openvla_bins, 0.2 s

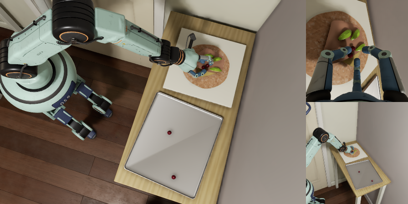R 218 -154 1056, 77 10 63, 38 72 -58, 31, tips 0 -24 147, 20 11 147, -20 12 147. Base. Camera 1036, 0 -25 -97

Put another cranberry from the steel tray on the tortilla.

120 136 110 128 129 131 61 128 128 128 128 128 128 128 128 128 128 128 128
